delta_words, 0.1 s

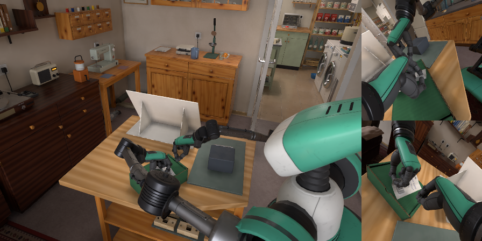R 14 675 845, -16 99 0, -89 -15 43, 0, tips 15 45 123, 24 49 125, 7 47 123, -10 43 55, -22 42 50. L -43 705 774, 34 94 -9, -78 23 -58, 0, tips 17 -39 106, 19 -50 108, 6 -45 63, -10 -43 56, -22 -42 51. Base. Camera 791, 2 49 87, 100 -3 0

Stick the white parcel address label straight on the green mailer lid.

R left 10 up 1 away 12 tipaway 2 ccw 9 tipleft 3 open 1t501507496i499496499m498499500r500501498l500501498 L right 0 tipaway 3 ccw 3 tipleft 2t504483490i504518484m500500500r500500500l501501500 B500500500
